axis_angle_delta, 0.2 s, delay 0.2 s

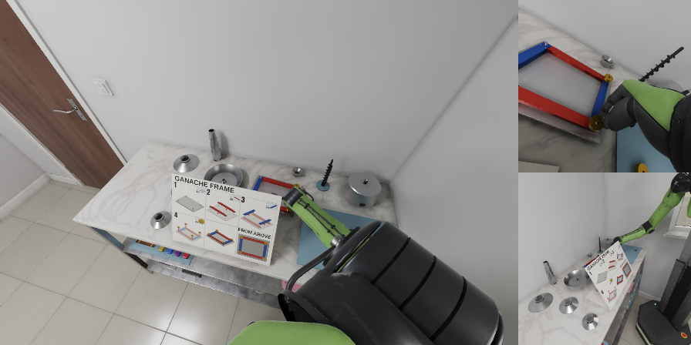R 416 -481 37, 0 6 -100, 42 -91 -5, 0, tips 14 53 119, 21 55 126, 5 39 118, -10 43 55. Base. Head -38 48. Camera 112 -49 837, 53 -41 -74, -62 -79 0

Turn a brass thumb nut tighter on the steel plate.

position: 0.1 -0.1 0.1; rotation: 0.20 0.03 -0.98 9.4; thumb: 0.3 1.1 -0.6; index: -0.1 -1.5 -0.7; middle: 0.0 0.0 0.1; ring: 0.0 0.0 0.0
base: 0.0 0.0 0.0
